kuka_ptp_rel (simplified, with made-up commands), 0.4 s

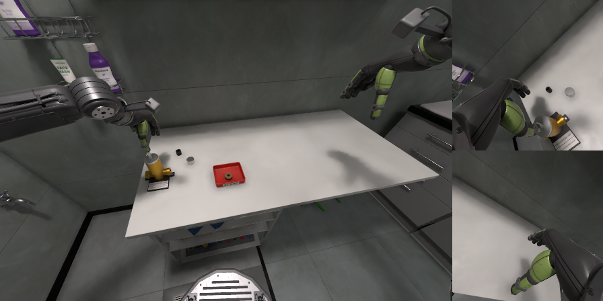R joints 101 66 -59 98 -99 98 -151, 474 -364 307, 0 0 -100, 100 0 0, 96, tips 15 -12 123, 21 106 124, 4 106 125, -13 107 122, -28 104 102. L joints 119 57 -110 112 74 -68 60, 509 246 163, 0 1 -100, -100 -2 0, 69, tips 15 -4 124, 24 -88 126, 6 -88 125, -10 -41 63, -22 -40 57. Torso joints 304. Camera 103 -2 494, 72 -1 -69, -2 -100 0

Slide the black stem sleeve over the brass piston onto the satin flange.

R: PTP_REL {A1 0.00, A2 0.12, A3 0.04, A4 0.20, A5 0.06, A6 0.01, A7 0.09}
L: PTP_REL {A1 -7.46, A2 -8.63, A3 -3.02, A4 -10.64, A5 -4.02, A6 8.94, A7 0.52}
L: GRIP(68.2)
L: SET_thumb({thumb_x -0.1, thumb_y -1.0, thumb_z 0.0})
L: SET_ring({ring_x 0.0, ring_y 0.1, ring_z 1.7})
L: SET_little({little_x 1.0, little_y 0.5, little_z 1.5})
